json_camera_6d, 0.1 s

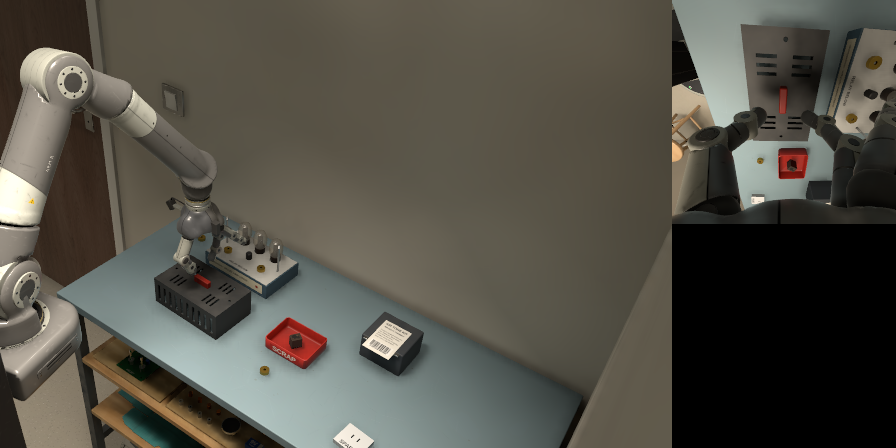R -342 94 1728, -7 79 60, 59 -45 67, 47, tips 0 -36 175, 30 125 157, 0 34 178, -30 122 159. Base. Camera 1272, 9 -81 -58
{"arm": {"position": [-0.342, 0.094, 1.728], "rotation": [-0.804, -0.404, 0.437, 0.590, -0.455, 0.667], "gripper": 0.047, "thumb": [0.000, -0.036, 0.175], "index": [0.030, 0.125, 0.157], "middle": [0.000, 0.034, 0.178], "ring": [-0.030, 0.122, 0.159]}, "base": [0.000, 0.000, 0.000]}

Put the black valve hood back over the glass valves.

{"arm": {"position": [-0.343, 0.101, 1.734], "rotation": [-0.803, -0.405, 0.437, 0.591, -0.454, 0.666], "gripper": 0.035, "thumb": [0.000, -0.028, 0.175], "index": [0.030, 0.124, 0.157], "middle": [0.000, 0.025, 0.178], "ring": [-0.030, 0.125, 0.157]}, "base": [0.000, 0.000, 0.000]}
